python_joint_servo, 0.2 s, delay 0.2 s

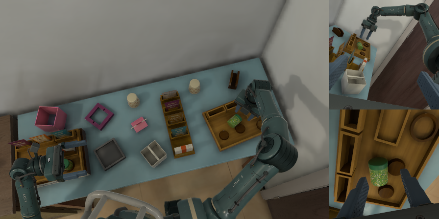R joints -41 129 -3 76 -35 62 34, 427 -527 103, -6 11 -99, -79 -62 -2, 51. L joints 22 30 0 123 -65 79 -19, 356 104 288, -3 -100 -7, -95 1 32, 110. Torso joints 399. Base. Camera 89 -195 1236, 36 -1 -93, -23 -97 -7
right.servo_j([-0.711, 2.255, -0.049, 1.324, -0.617, 1.089, 0.589])
right.gripper.move(0.051)
left.servo_j([0.389, 0.524, 0.004, 2.155, -1.136, 1.371, -0.334])
left.gripper.move(0.110)
torso.move(0.399)
base.move(0.000, 0.000, 0.000)

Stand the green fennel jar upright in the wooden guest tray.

right.servo_j([-0.852, 2.262, 0.033, 1.159, -0.467, 1.243, 0.673])
left.servo_j([0.389, 0.524, 0.005, 2.154, -1.135, 1.371, -0.335])
